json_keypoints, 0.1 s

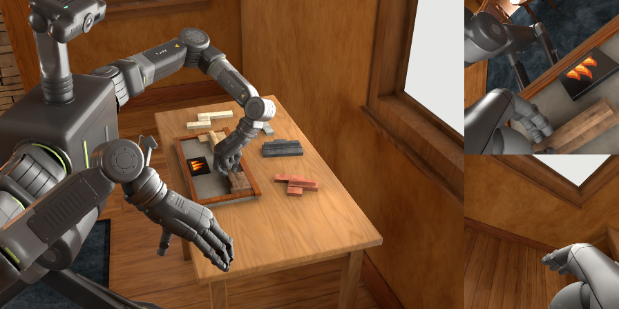R 409 -297 296, 0 -1 -100, 100 0 0, 96, tips 15 -12 123, 21 106 124, 4 106 125, -13 107 122, -28 104 102. L 359 312 53, 3 0 -100, 91 40 2, 11, tips 16 -33 124, 24 -58 126, 7 -59 125, -10 -43 56, -22 -42 51. Base. Camera 602 -919 910, -15 83 -54, 99 15 -4
{"right": {"points": [408.8, -296.0, 416.2, 350.7, -296.7, 296.3, 466.7, -296.9, 296.2], "thumb": [14.9, -12.0, 123.1], "index": [21.1, 105.6, 124.2], "middle": [3.9, 106.3, 125.3], "ring": [-12.5, 106.7, 121.6], "little": [-28.2, 104.4, 102.2]}, "left": {"points": [355.7, 312.3, 173.2, 373.1, 317.9, 53.6, 344.8, 305.4, 52.9], "thumb": [15.6, -32.5, 124.2], "index": [24.3, -58.3, 125.8], "middle": [6.7, -58.7, 125.4], "ring": [-10.3, -43.0, 55.5], "little": [-22.0, -42.2, 50.9]}, "base": [0.0, 0.0, 0.000]}

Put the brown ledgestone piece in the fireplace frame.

{"right": {"points": [408.9, -295.9, 416.1, 350.7, -296.7, 296.2, 466.7, -296.9, 296.0]}, "left": {"points": [356.5, 310.6, 169.7, 369.2, 314.2, 50.0, 350.9, 306.1, 49.5], "thumb": [18.3, -50.4, 117.4], "index": [22.4, -49.2, 122.7], "middle": [6.0, -51.1, 121.9], "ring": [-10.4, -43.3, 55.2], "little": [-21.3, -41.3, 51.5]}, "base": [-0.1, 0.1, 0.000]}
